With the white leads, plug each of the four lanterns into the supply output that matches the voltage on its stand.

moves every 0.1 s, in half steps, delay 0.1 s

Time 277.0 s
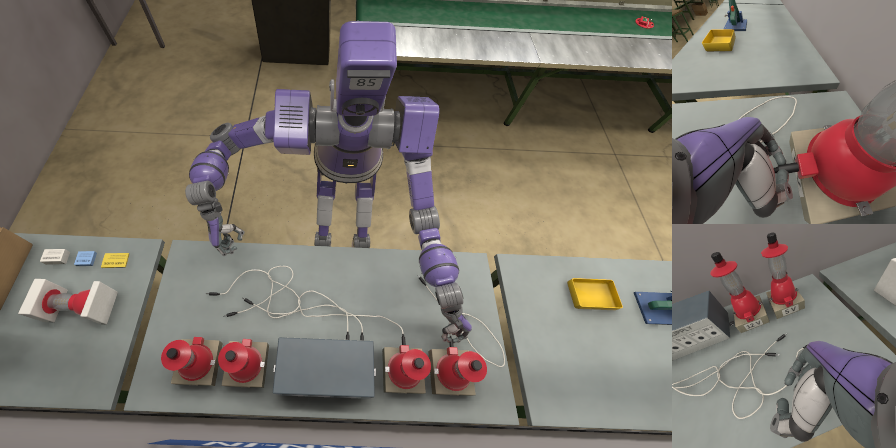C561 R425769376570572500450548428011t517528606i517566608m506543574r490540566e407741467 L605798301473581448407463491001t516465607i518442609m506455563r489457556e585761399

L512464530500514500500t500502499i500498499
L511466536498526498500t500506500i499494499m500501504r500501504
L510474534497534494500t501507501i499493499m500502507r500501505
L504480529497536494500t501505501m500502507r500501505
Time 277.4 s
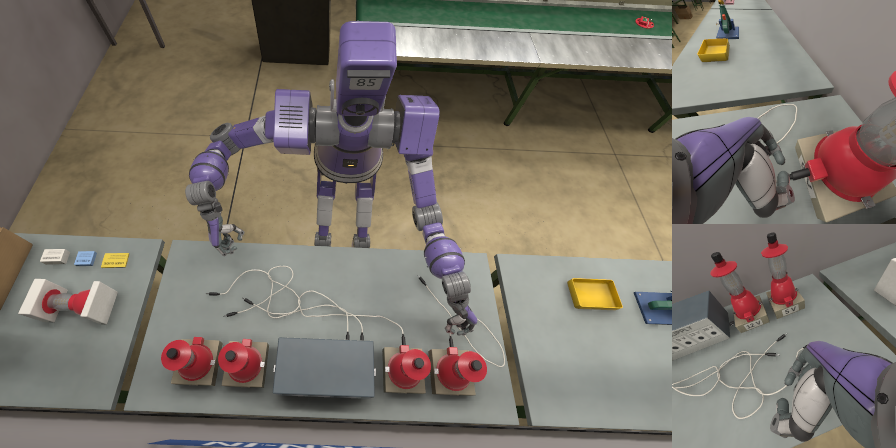C561 R425769376570572500450548428011t517528606i517566608m506543574r490540566e407741467 L607791308467581452406465506008t516470606i518437608m506456566r489458559e590764405

L503484527497538494500t501502500m500500506r501501505
L503486525497538496500m500500505r501501505e542502536
L503488525497538496500
L503488525497538496500
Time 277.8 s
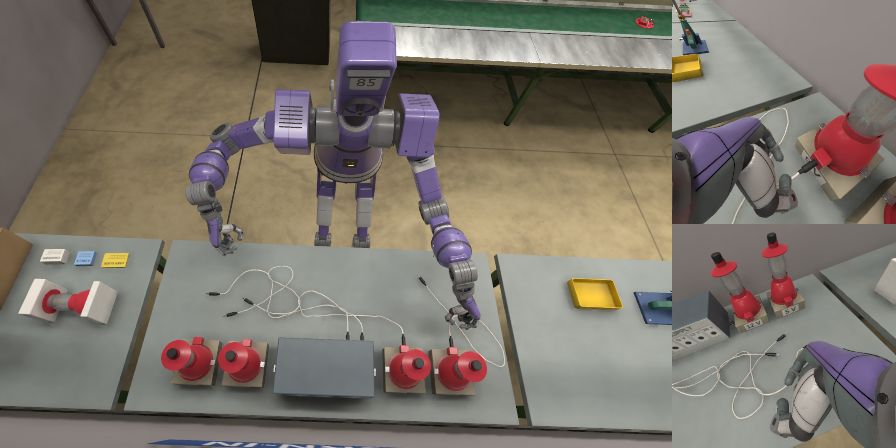C561 R425769376570572500450548428011t517528606i517566608m506543574r490540566e407741467 L607788313459582460410470532011t517472606i517434608m506457573r490459565e598765413

L501492526497540494500
L501494526497540496500
L499500526497538496500
L499504526494538497500
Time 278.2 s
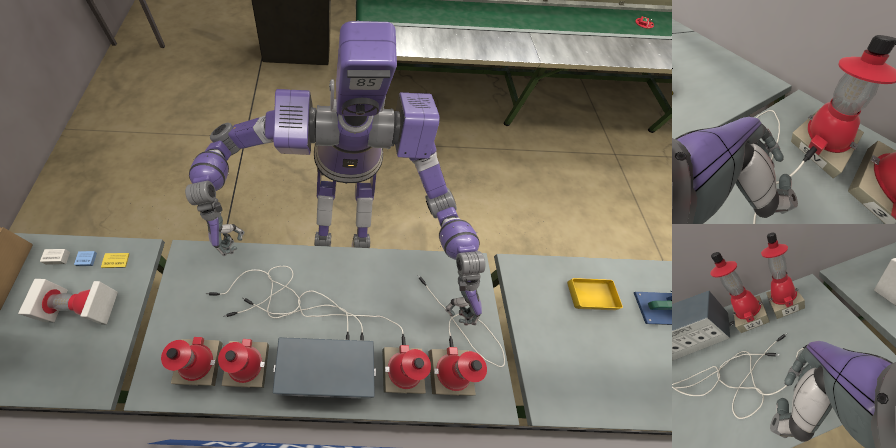C561 R425769376570572500450548428011t517528606i517566608m506543574r490540566e407741467 L607787319452583470421474556011t517472606i517434608m506457574r490459566e605765419

L498506528494538497500
L498508528494538497500
L499508526494538497500
L499508526494538497500
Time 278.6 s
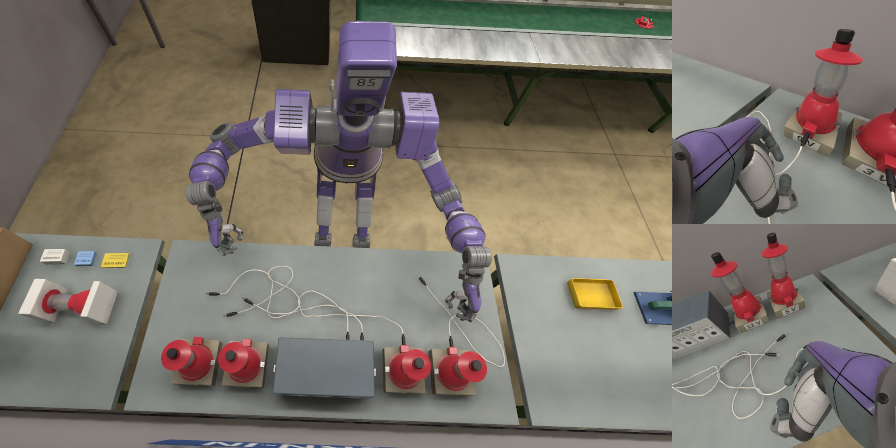C561 R425769376570572500450548428011t517528606i517566608m506543574r490540566e407741467 L606788325448583481439479576011t517472606i517434608m506457574r490459566e610763426

L499508526494538499500
L496508528492538499500
L496510528492538499500
L497508526494538499500
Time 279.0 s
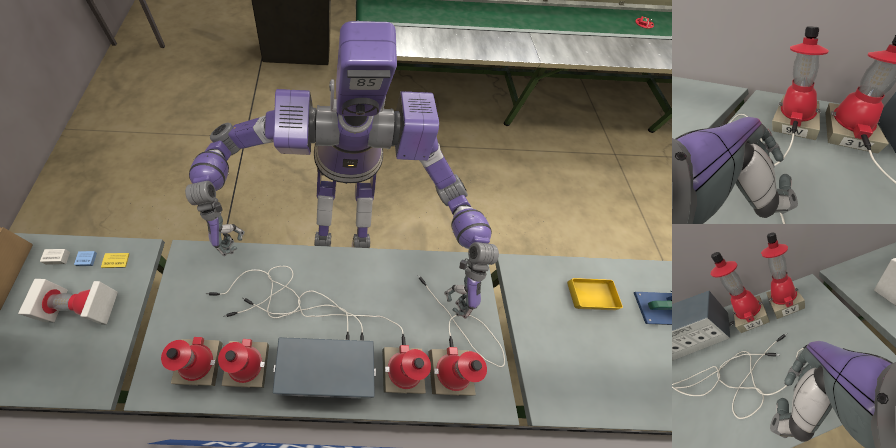C561 R425769376570572500450548428011t517528606i517566608m506543574r490540566e407741467 L605790331445583491461484591011t517472606i517434608m506457574r490459566e615761431

L497508526494540501500
L497508526494538501500
L496510528494538501500
L496508528494538503500
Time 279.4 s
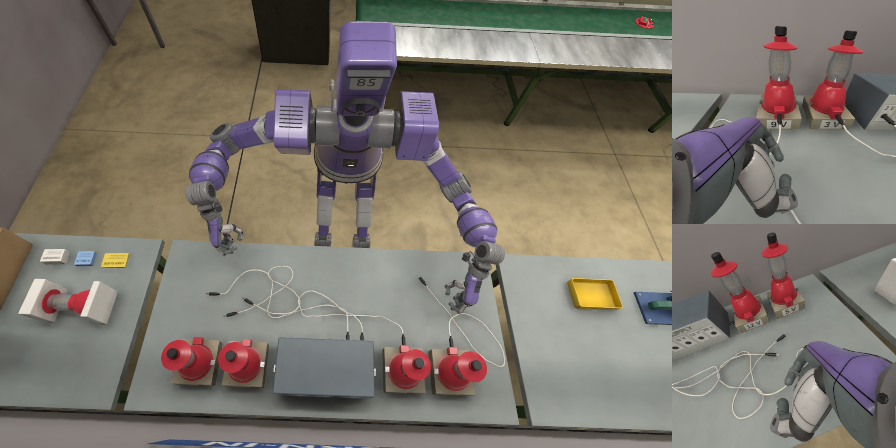C561 R425769376570572500450548428011t517528606i517566608m506543574r490540566e407741467 L605792337444583503487488598011t517472606i517434608m506457574r490459566e618759433

L496508528494540503500
L497508526494540503500
L495508526494538501500
L495510526494538501500
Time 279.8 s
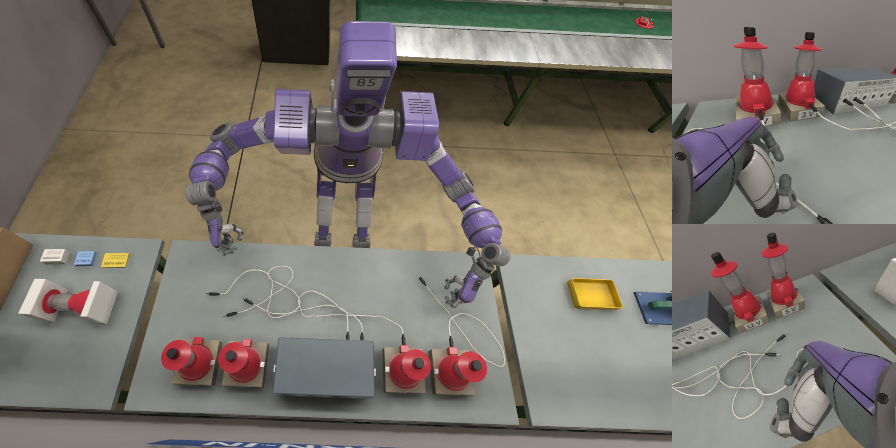C561 R425769376570572500450548428011t517528606i517566608m506543574r490540566e407741467 L604793343445582514515493599011t517472606i517434608m506457574r490459566e620757431

L492514527494538503500
L490518527494538503500
L484524526496536503500
L481528522496534501500
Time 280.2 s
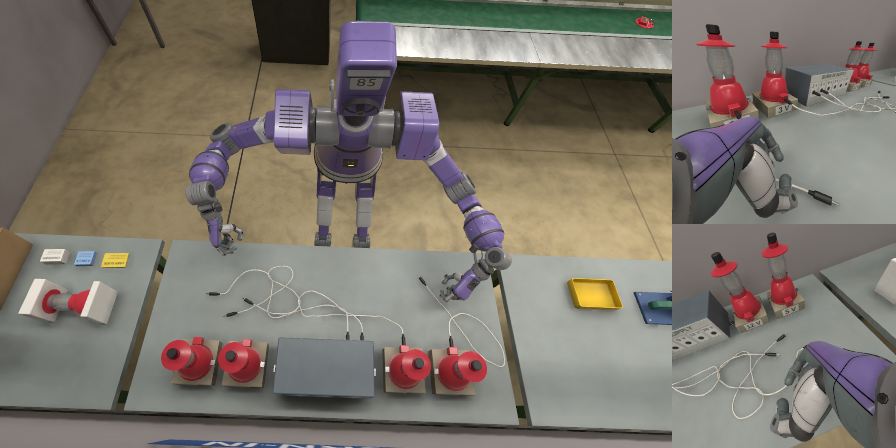C561 R425769376570572500450548428011t517528606i517566608m506543574r490540566e407741468 L602797349448582525541498591011t517472606i517434608m506457574r490459566e619757429

L482532518496526501500
L484528512498518502500
L489518509
hold
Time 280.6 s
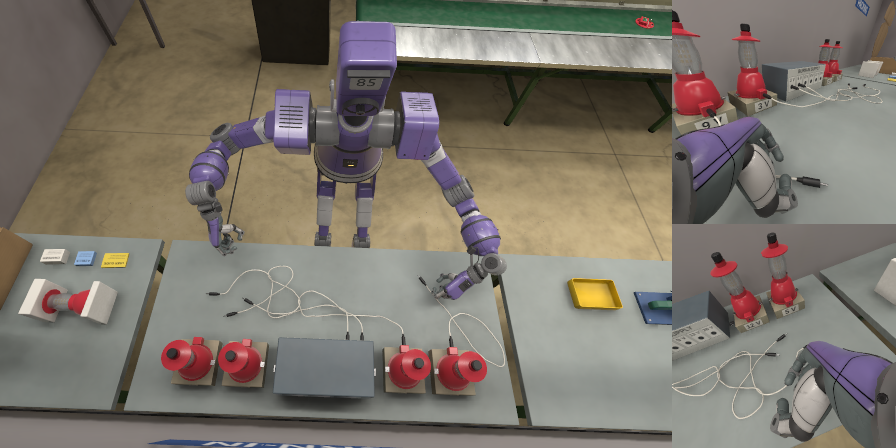C561 R425769376570572500450548428011t517528606i517566608m506543574r490540566e407741468 L599802352451582531553500585011t517472606i517434608m506457574r490459566e618758426

L500502500500500500500
hold
L500500500
L498500502
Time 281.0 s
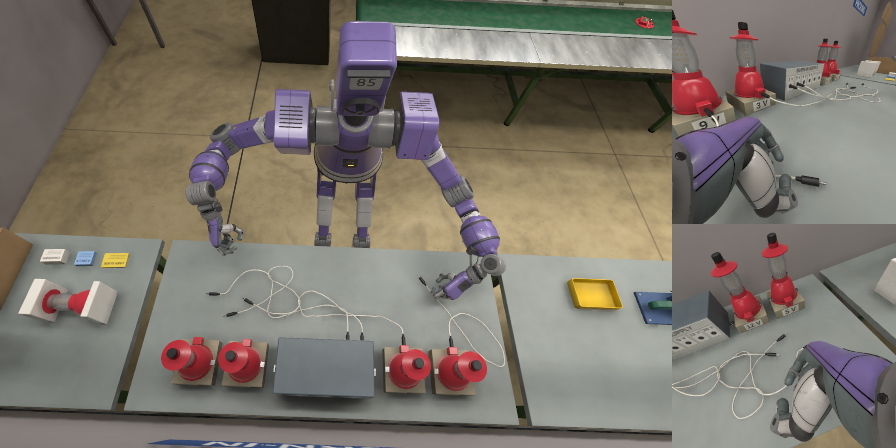C561 R425769376570572500450548428011t517528606i517566608m506543574r490540566e407741468 L599803352451582531554500584011t517472606i517434608m506457574r490459566e618758426

L493508505
L485516510
L474526517500502500500
L469530520
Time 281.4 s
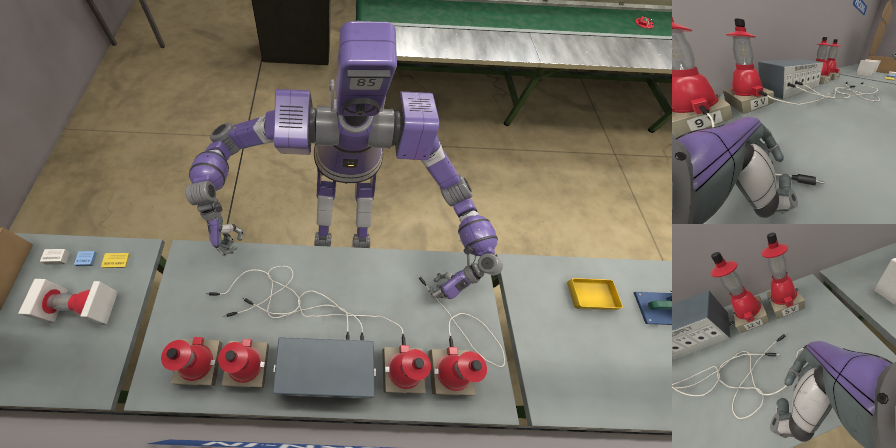C561 R425769376570572500450548428011t517528606i517566608m506543574r490540566e407741468 L596805354452582531554500584011t517472606i517434608m506457574r490459566e616759429

L471532518500502500500
L478528513
L485524510
L491518507
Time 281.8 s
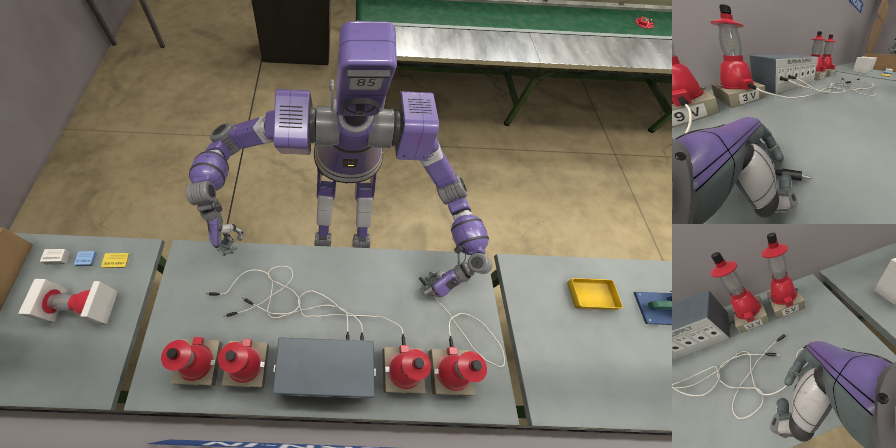C561 R425769376570572500450548428011t517528606i517566608m506543574r490540566e407741468 L591811357452582531555500584011t517472606i517434608m506457574r490459566e614762431

L496512503
hold
hold
Lt500497500i500503500
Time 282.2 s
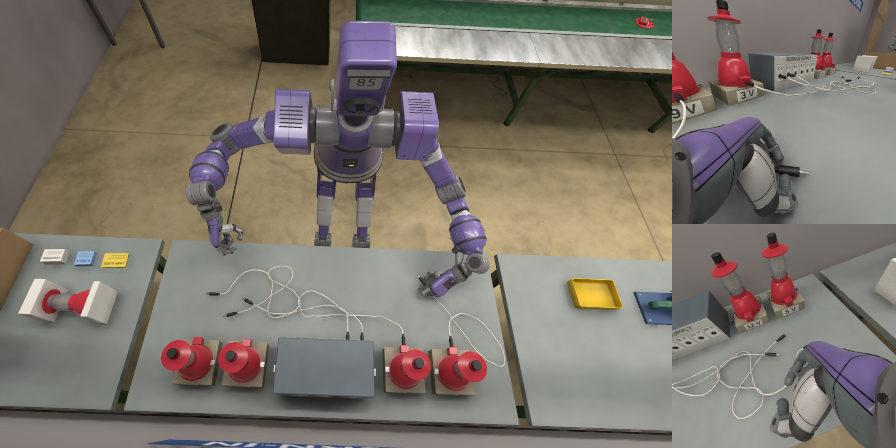C561 R425769376570572500450548428011t517528606i517566608m506543574r490540566e407741467 L590813358452582531555500584011t517472606i517434608m506457574r490460565e614762432

Lt500495500i500505500
hold
Li500505500
Li500505500
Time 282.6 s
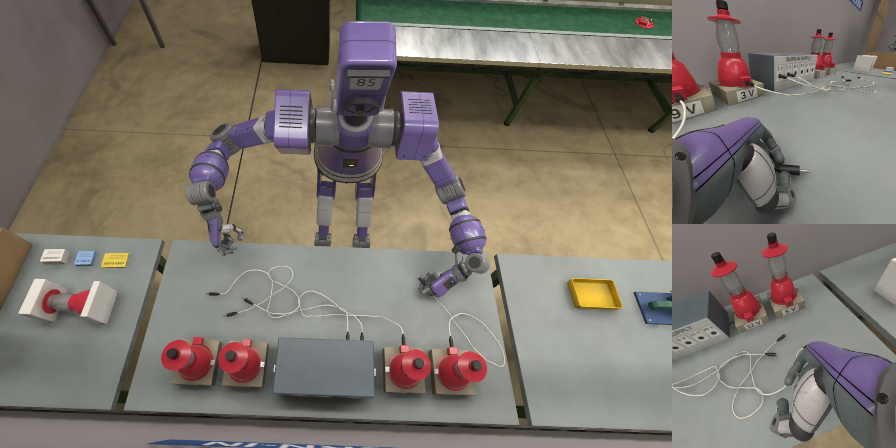C561 R424769376570572500450548428011t517528606i517566608m506543574r490540566e407741467 L590813358452582531555500584004t517467606i518439608m506457574r490460565e614763432

Lt500499500i500505500
Lt500502499i500501499
Lt501497498i501504497m500500499
Lt501494497i501507496m500500497r500500497
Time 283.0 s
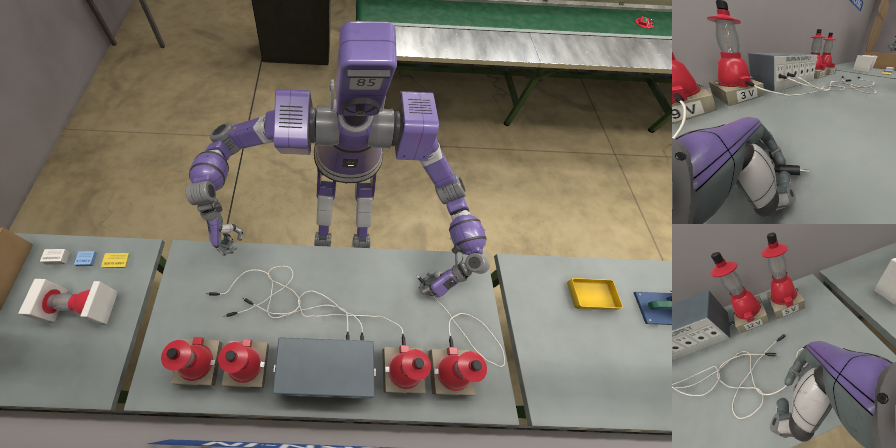C561 R424769376570572500450548428011t517528606i517566608m506543574r490540566e407741467 L590813358452582531555500584003t517468606i518442607m506457574r490460565e614763432

Lt501492497i501508496
L500498502m500500497r500500497
L502482500502496500500t501493497m500500497r500500497
L504464499502490500500t500494497i501506497m500500497
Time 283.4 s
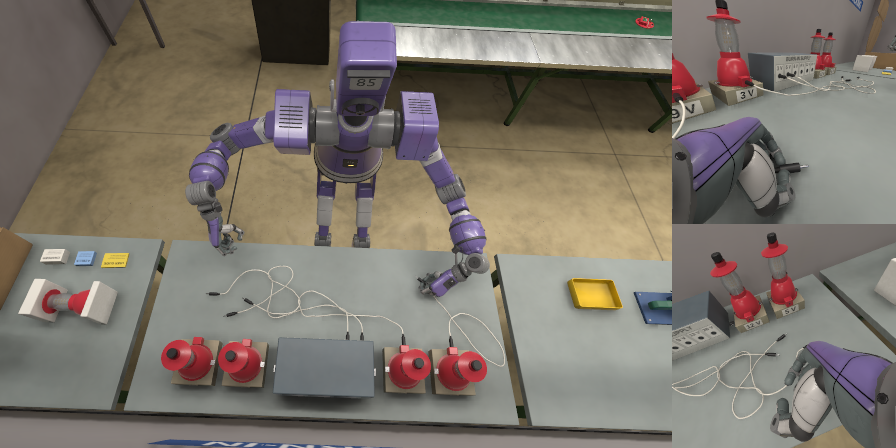C561 R425769376570572500450548428011t517528606i517566608m506543574r490540566e407741468 L590812358452582531554500584001t518466606i519443607m507457570r490460561e614762432

L511452493502480498500t500497499i501504499m500500497r500500497
L520452488504470497500t500498499i501503499m500500497r500499497
L526460483506462497500m500500497
L528470484506462497500m500499498
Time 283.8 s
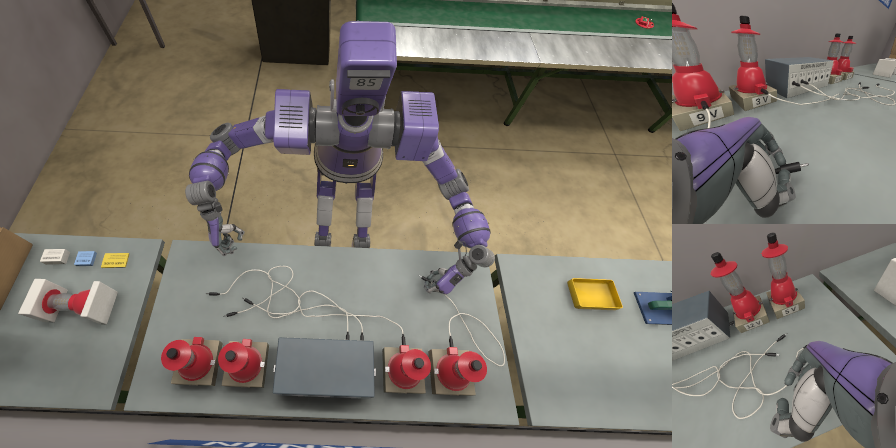C561 R425769376570572500450548428011t517528606i517566608m506543574r490540566e407741467 L594802355448582524537496593001t518466606i519443608m507457566r490459558e617761438

L529478482506462497500i500504498r499499500
L529480482506460497500t500496498i500505498m500499499
L529482482506460499500
L529480482506460499500
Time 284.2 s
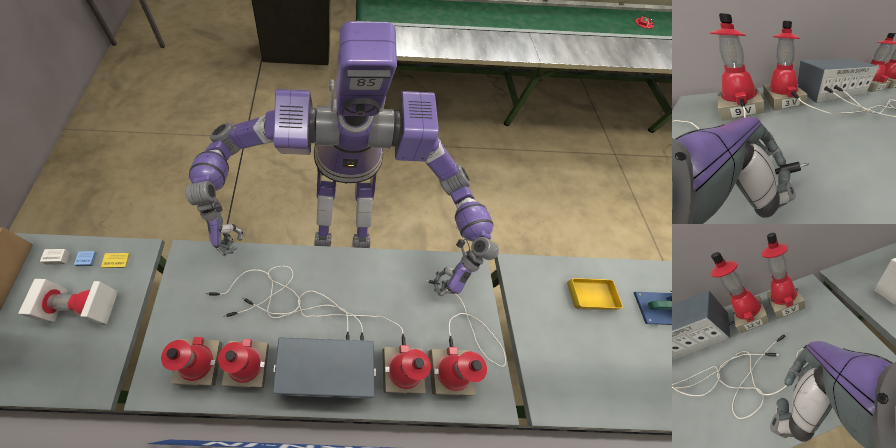C561 R425769376570572500450548428011t517528606i517566608m506543574r490540566e407741468 L600797350444582511506491599001t518466606i518444608m507455564r489458558e618760442

L529480482506460499500t500497499i501504498
L529480482506460499500
L528482484506462499500m500500501
L529482482508460499500
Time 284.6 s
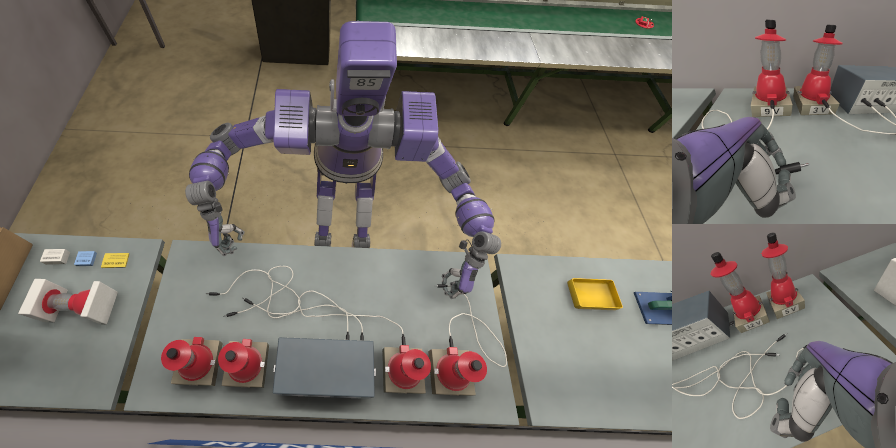C561 R425769376570572500450548428011t517528606i517566608m506543574r490540566e407741467 L606794347443582500481487597001t518466606i519444608m507455564r489458558e618760444

L529482482508460501500
L529482482506460501500
L529486482506462501500
L529490482508462501500
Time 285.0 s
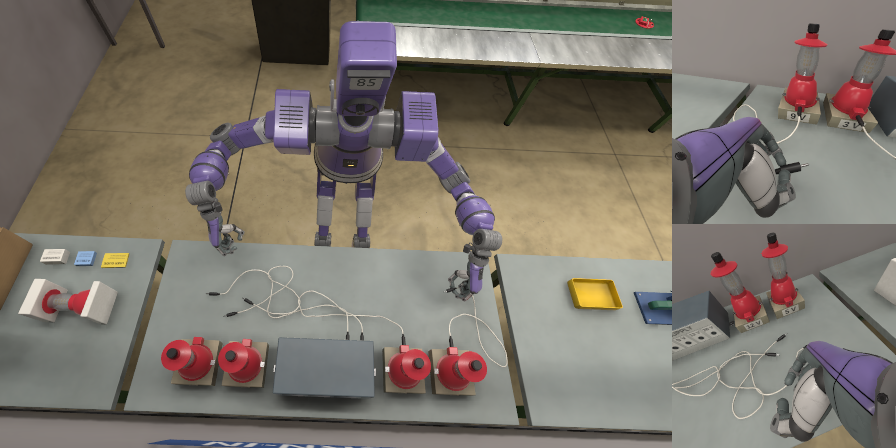C561 R425769376570572500450548428011t517528606i517566608m506543574r490540566e407741468 L612790343444582489455482588001t518466606i519444608m507455565r489458558e618761443

L529492482508460501500
L529496480506460503500
L529502480506460503500
L529504480506460503500
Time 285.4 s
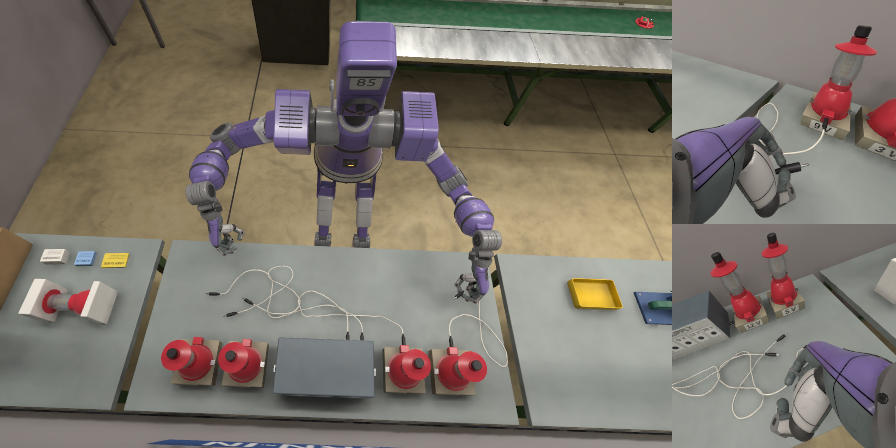C561 R425769376570572500450548428011t517528606i517566608m506543574r490540566e407741468 L619790338448582476431476568001t518466606i519444608m507455565r489458558e616762439

L529506480506462503500
L531506480505462505500
L531508480505460505500
L529508480505460505500
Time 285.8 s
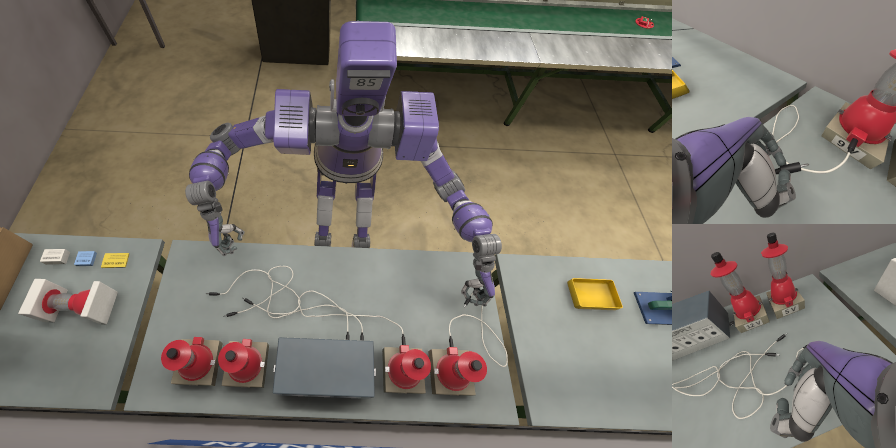C561 R425769376570572500450548428011t517528606i517566608m506543574r490540566e407741467 L624791333452581466417472549001t518466606i519444608m507455565r489458558e612764434

L529508480505460505500t500496498
L531508478503460504500
L531510478503460504500m500500499
L529508480503462504500i501505497r500500499
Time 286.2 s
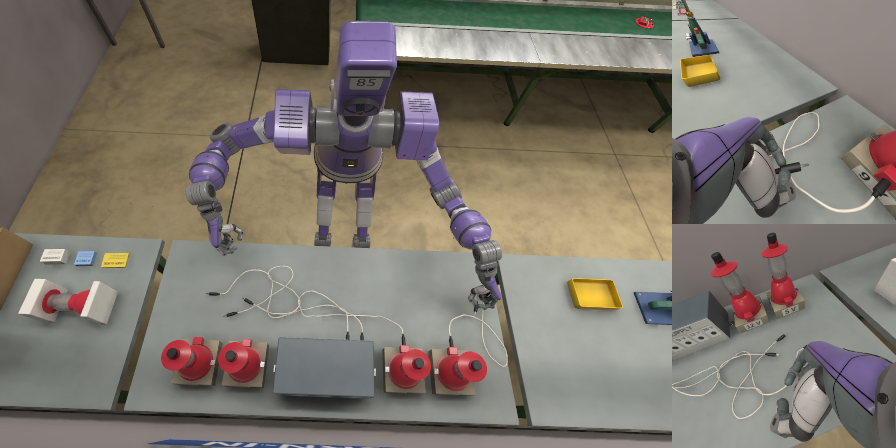C561 R425769376570572500450548428011t517528606i517566608m506543574r490540566e407741468 L631793329460581456408467523001t518466606i519444608m507455565r489458558e608765427

L527506481503464506500
L525506481503466506500i501504498
L520506484501472504500i500504498
L513504490502480502500r500500501
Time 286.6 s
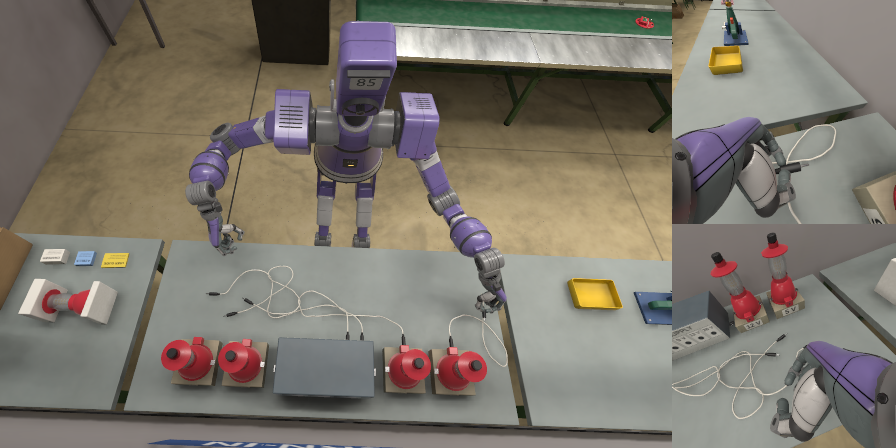C561 R425769376570572500450548428011t517528606i517566608m506543574r490540566e407741468 L636794325468580450407463500001t518466606i519444608m507455564r489458557e605764419

L507502495m500500501
hold
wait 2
B500499500
B500498500
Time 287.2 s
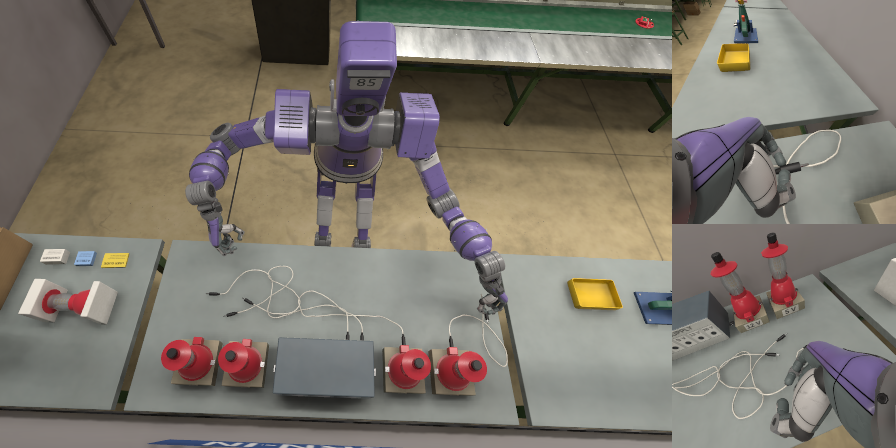C561 R425769376570572500450548428011t517528606i517566608m506543574r490540566e407741468 L637794324470580449407463496001t518466606i518444608m507455565r489458558e605764418

B500495500
B500493500
B500490500
B500487500
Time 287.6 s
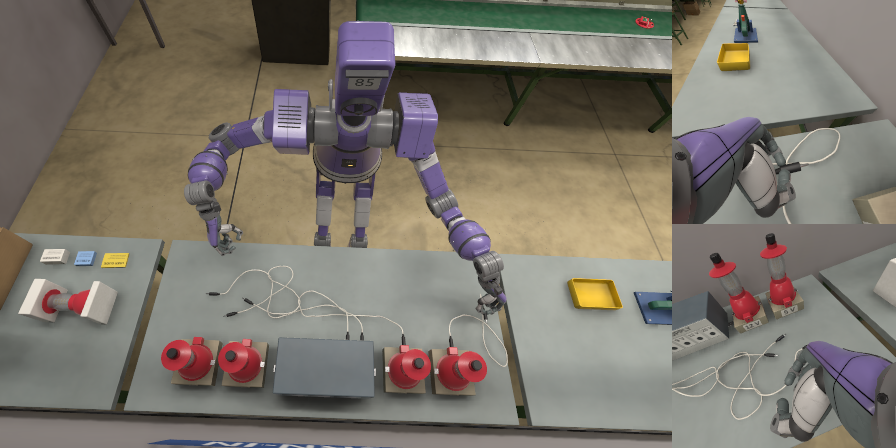C561 R422769376570572500450548428011t517528606i517566608m506543574r490540566e404741468 L635794324470580449407463496001t518466606i518444608m507455565r489458558e602764418

L500500500500498500500 B500484500
B500483500
B500480500
B500478500
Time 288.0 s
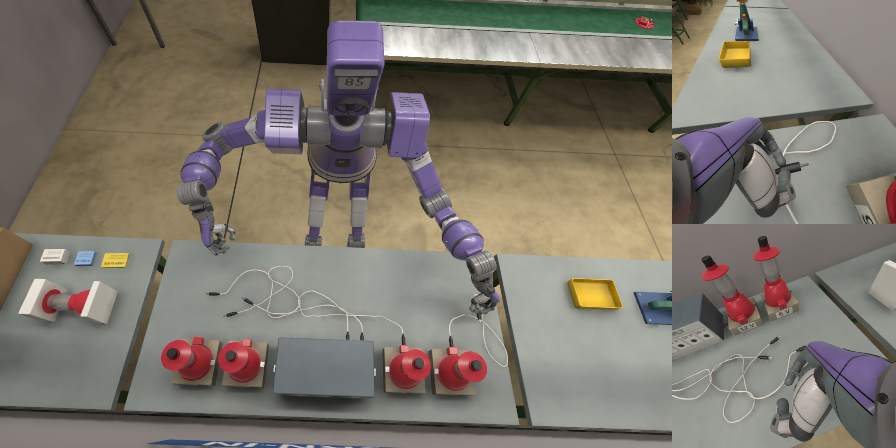C561 R416769376570572500450548428011t517528606i517566608m506543574r490540566e397741468 L629794324470580448407463495001t518466606i518444608m507455565r489458558e595764418

B500475500
B500474500
B500471500
B500470500
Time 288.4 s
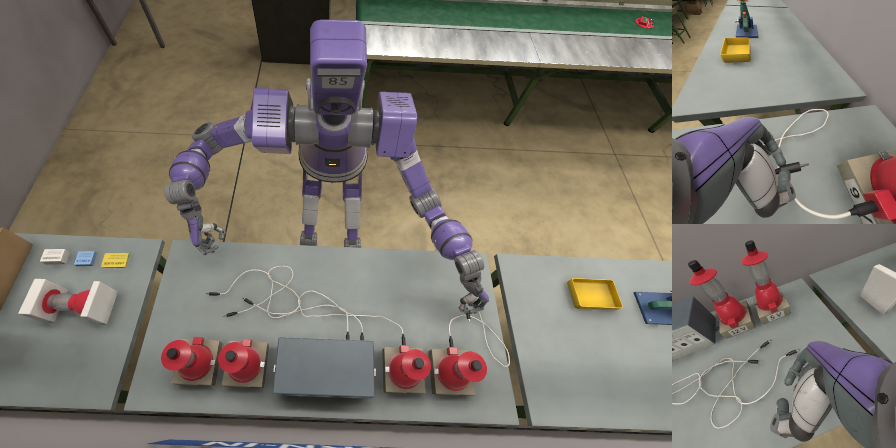C561 R404769376570572500450548428011t517528606i517566608m506543574r490540566e387741468 L617794325470580448407463495001t518466606i518444608m507455565r489458558e584764418

B500468500
B500466500
B500464500
B500464500
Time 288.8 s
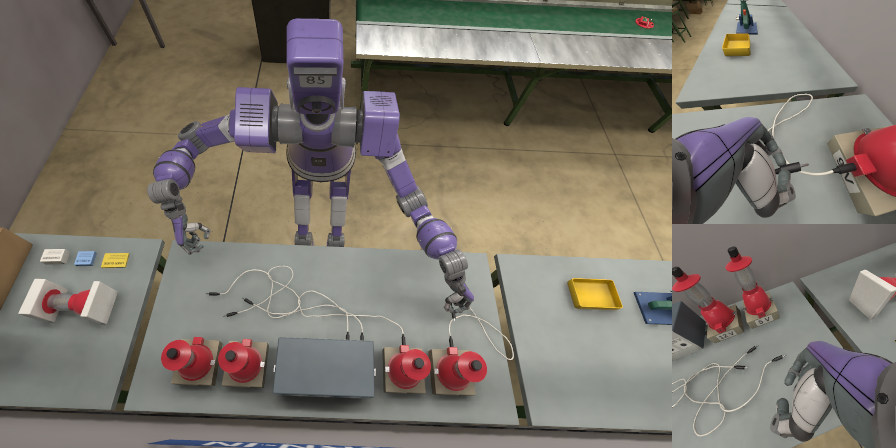C561 R392769377570572500450548428011t517528606i517566608m506543574r490540566e373741469 L605794325470580448407463495001t518466606i518444608m507455565r489458558e570764419

B500463501
B500462501
L502500500 B500459500
B500459500
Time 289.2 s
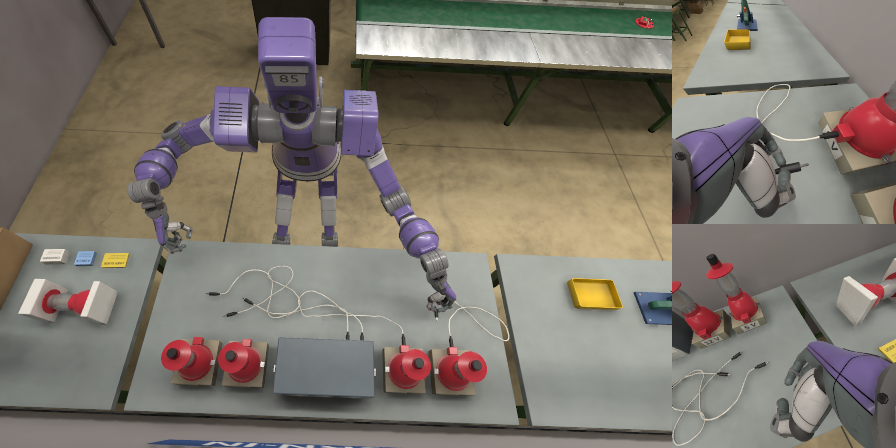C561 R375769377570572500450548428011t517528606i517566608m506543574r490540566e357741469 L588794326470580448407463495001t518466606i518444608m507455565r489458558e555764420

B500458500
B500458500
B500457500
B501457500
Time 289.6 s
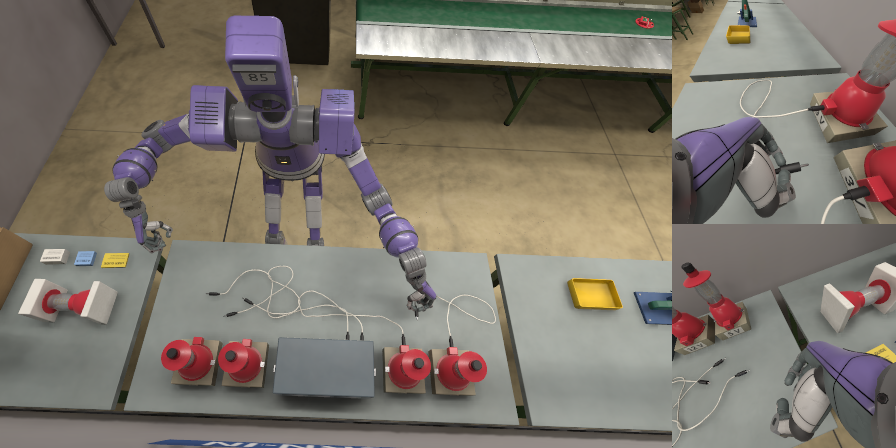C561 R360769378570572500450548428011t517528606i517566608m506543574r490540566e340741469 L572794326470580448407463495001t518466606i518444608m507455565r489458558e537764420

B501457500
B500457500
B500459500
L502500502 B500458500
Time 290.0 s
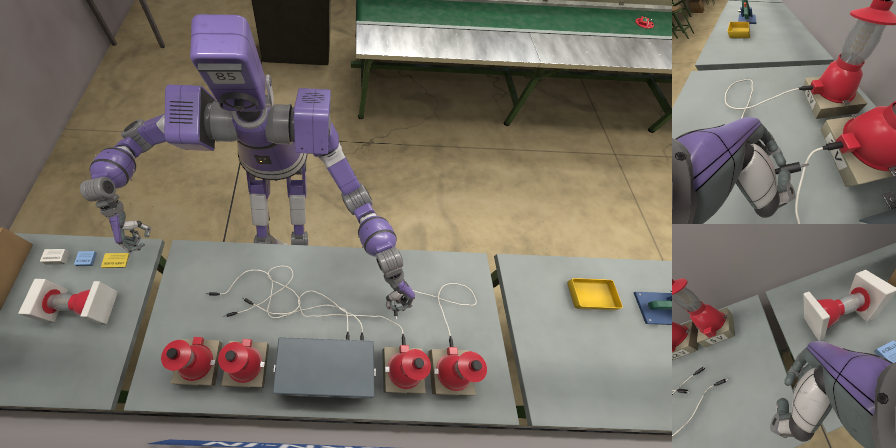C561 R342769378570572500450548428011t517528606i517566608m506543574r490540566e322741470 L555794326470580448407463495001t518466606i518444608m507455565r489458558e520764420

B500459500
B500460500
B500461500
B500461501
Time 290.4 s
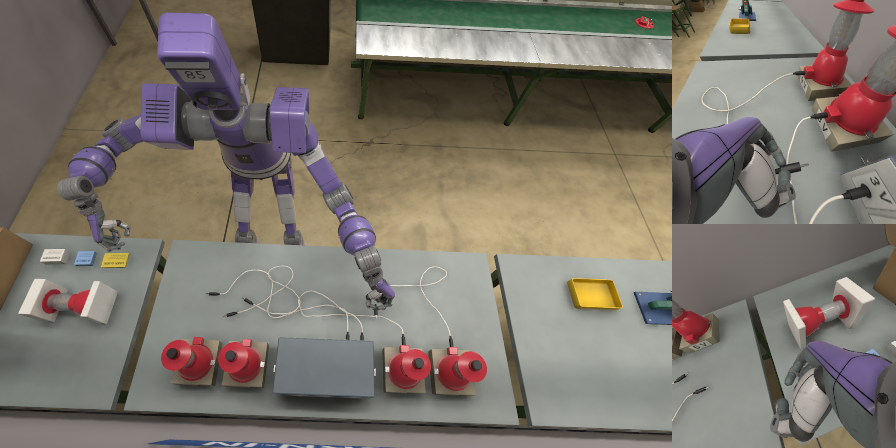C561 R325769379570572500450548428011t517528606i517566608m506543574r490540566e305741470 L538794327470580448407463495001t518466606i518444608m507455565r489458558e503764421

B500463501
B500464500
B500465500
B500467500
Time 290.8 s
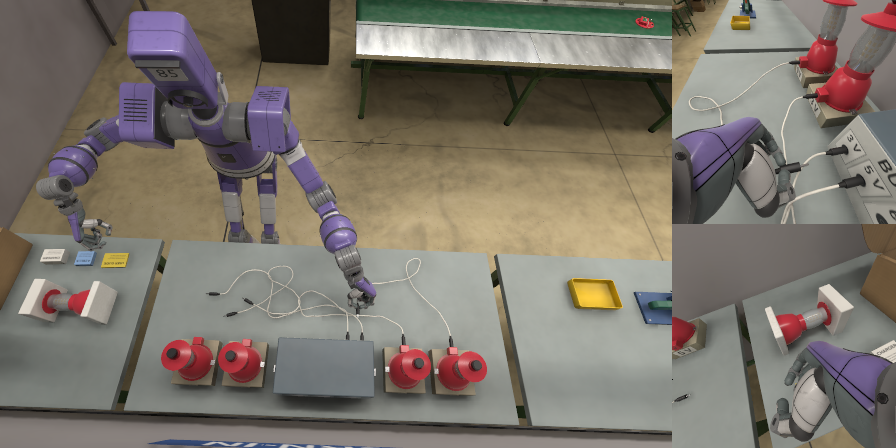C561 R310769379570572500450548428011t517528606i517566608m506543574r490540566e291741471 L523794328470580448407463495001t518466606i518444608m507455565r489458558e488764422

B500469500
B500472500
B500472500
B500474500
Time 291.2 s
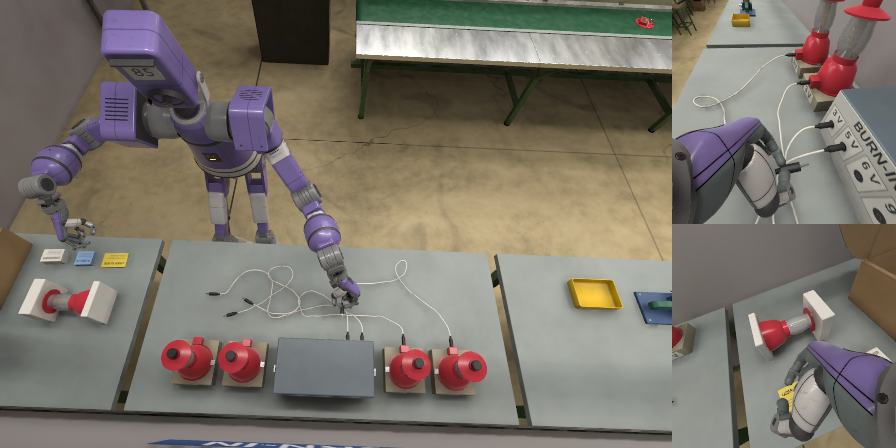C561 R298769379570572500451548427011t517528606i517566608m506543574r490540566e278741471 L510794328470580448407463495001t518466606i518444608m507455565r489458558e476764422

B500477500
B500479500
B500482500
B500484500
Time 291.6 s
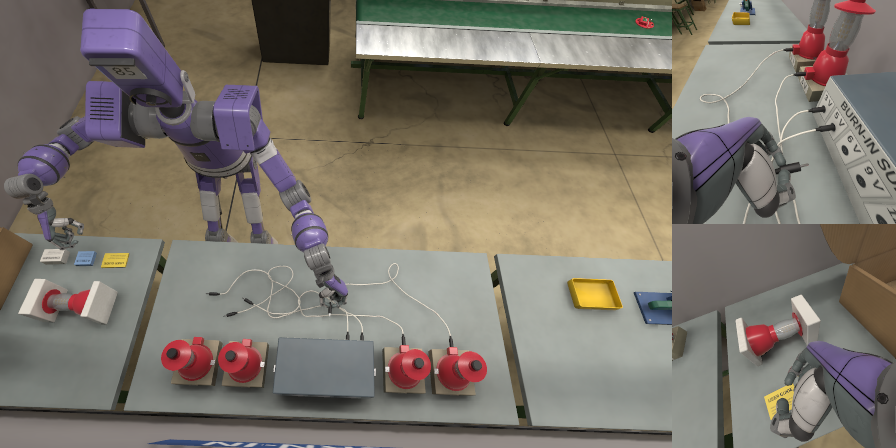C561 R288769380570572500451548427011t517528606i517566608m506543574r490540566e269741471 L501794328470580448407463495001t518466606i518444608m507455565r489458558e467764422

B500487500
B500489500
B500492500
B500494500
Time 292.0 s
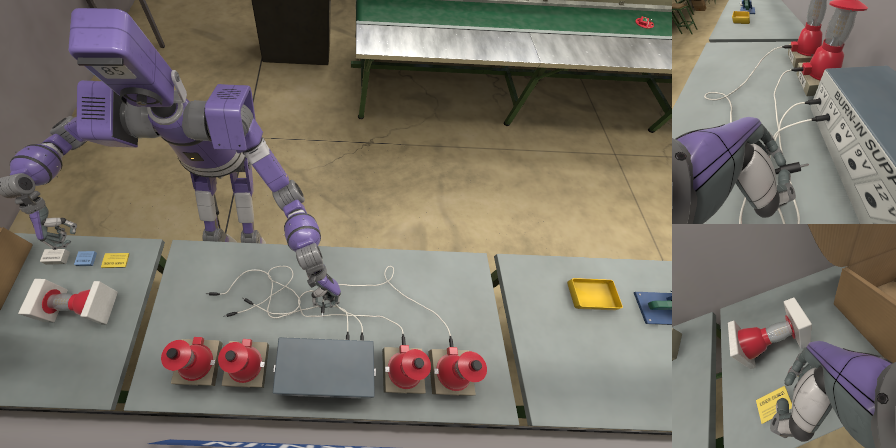C561 R282769380570572500451548427011t517528606i517566608m506543574r490540566e265741471 L495794328470580448407463495001t518466606i518444608m507455565r489458558e463764422

B500496500
hold
hold
hold
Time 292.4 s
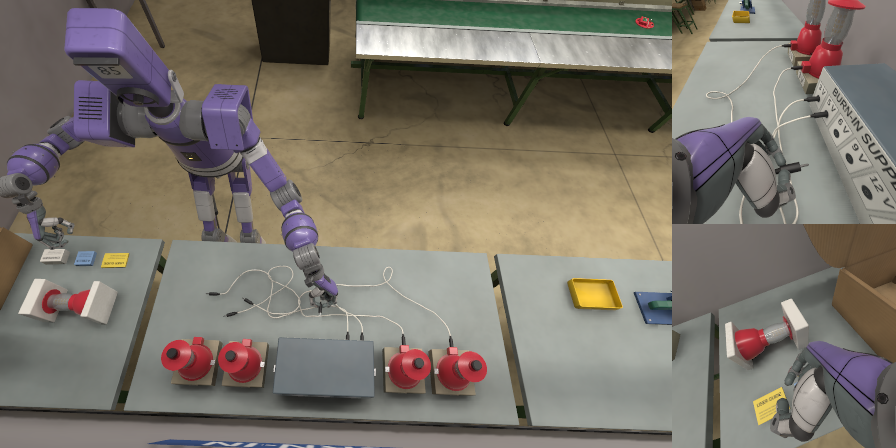C561 R281769380570572500451548427011t517528606i517566608m506543574r490540566e264741471 L494794329470580448407463495001t518466606i518444608m507455565r489458558e462764422

L500506488502500500500
L499512476504500501500
L499518462508500499500
L500520454510500499500
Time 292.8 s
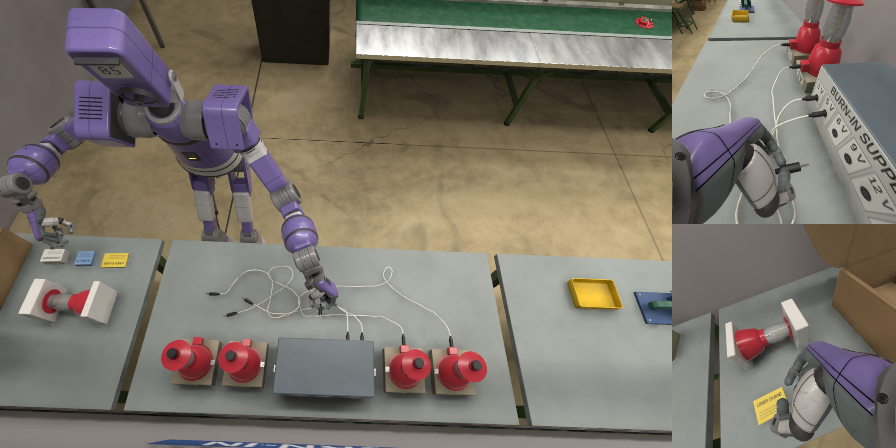C561 R281769380570572500451548427011t517528606i517566608m506543574r490540566e264741471 L494796325470581450407463494001t518466606i518444608m507455565r489458558e461762417

L497518457508500499500i501505497
L498514469504500499500m500500499r500500499
L500508486502500500500
L501502496i501504498
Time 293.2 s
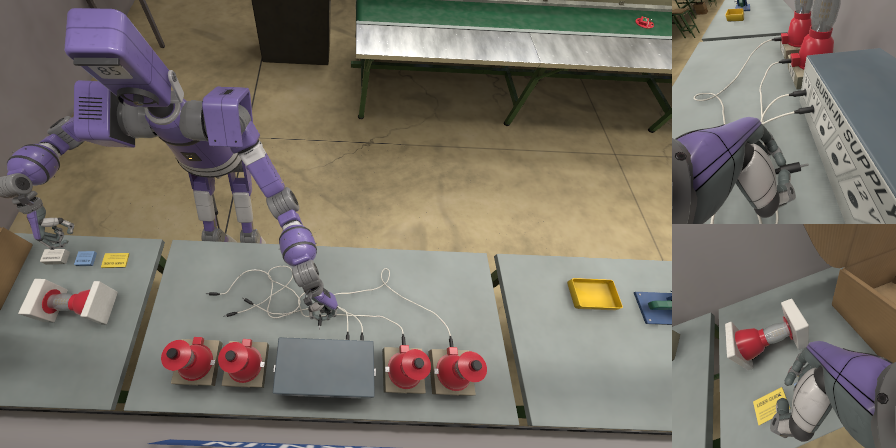C561 R281769380570572500451548427011t517528606i517566608m506543574r490540566e264741471 L494799318471584454407463493001t518466606i519444608m507455565r489458557e460758409

hold
Lm500500501r500500501
L499500496
L498500486
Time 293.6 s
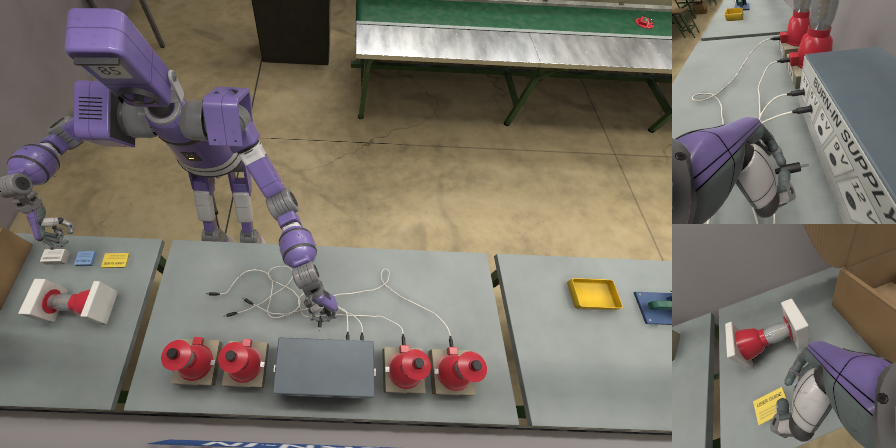C561 R281769380570572500451548427011t517528606i517566608m506543574r490540566e264741471 L494799318470584454407463493001t518466606i519444608m507456565r489458557e460758409

L499500474502498498500
L500500468
L498498467
L499498476
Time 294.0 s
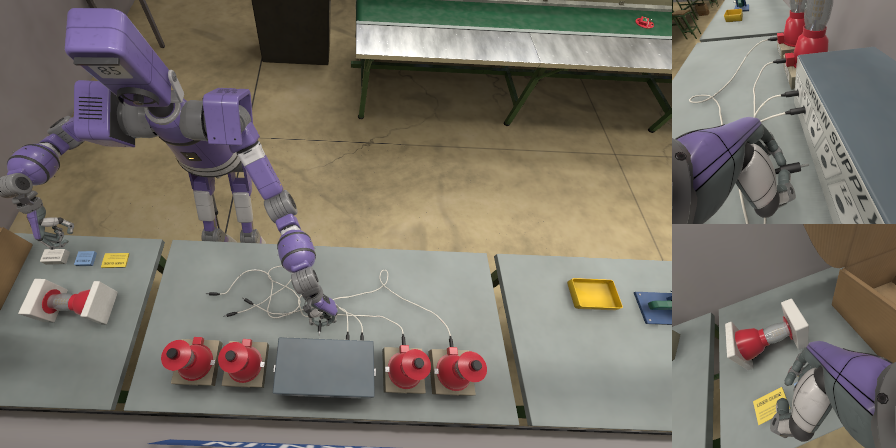C561 R281769380570572500450548427011t517528606i517566608m506543574r490540566e264741471 L494799312471584455407464491001t518466606i519444608m507455565r489458558e458754403

L500500484
L500500488
L499500490
L499500490
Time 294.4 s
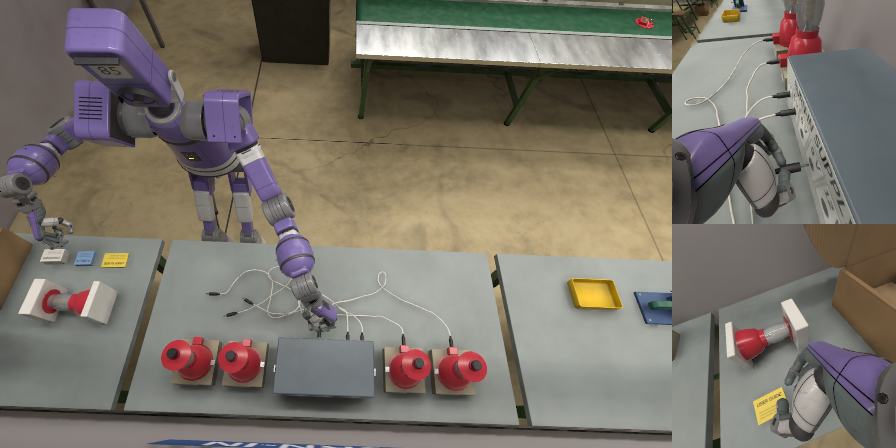C561 R282769380570572500451548427011t517528606i517566608m506543574r490540566e264741471 L494799309471584455407464491001t518466606i519444608m507455565r489458558e458751400

L501500490
hold
Li501505497
Li501506497m500500499r500500499
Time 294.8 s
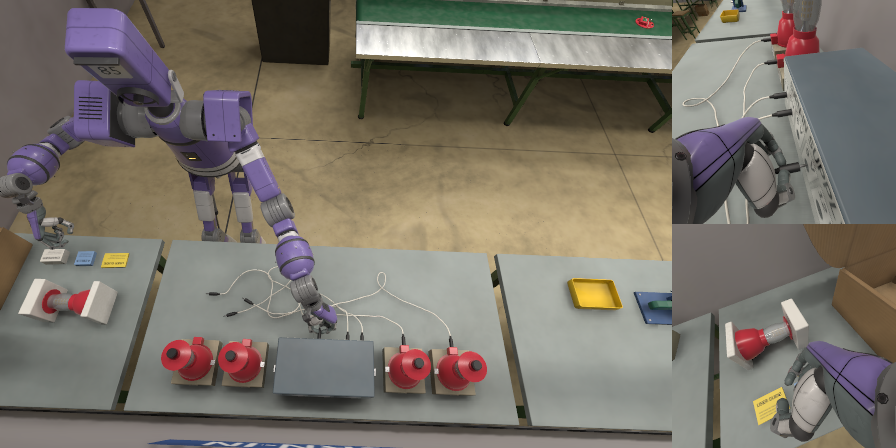C561 R281769380570572500451548427011t517528606i517566608m506543574r490540566e264741471 L494799308471585455407464491001t517466606i519443608m507455565r489458558e457750399

Lt501495498i501506496r500499499
Lt501492496i502509494
Lt502483491i503516489m500500501r500500501
L498500498t504475483i505523481
